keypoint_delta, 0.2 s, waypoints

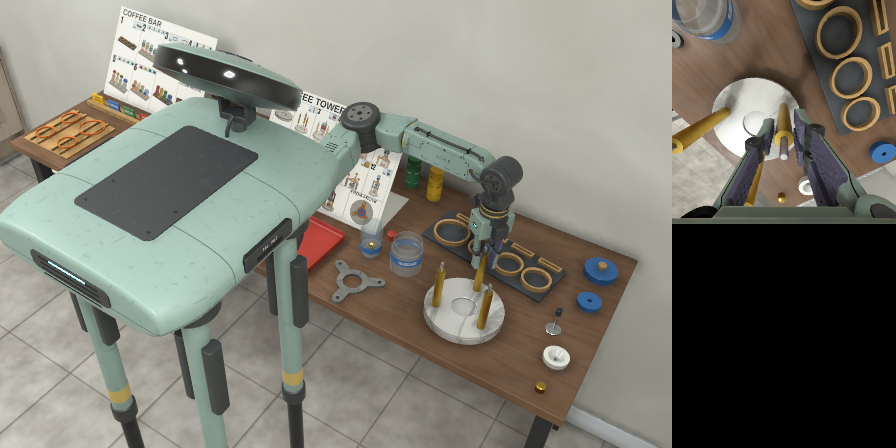R 364 1123 1154, 0 100 0, 93 0 37, 24. Base. Camera 1253, 1 66 75, 100 -2 0

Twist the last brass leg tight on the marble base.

R500500500513499482486499519
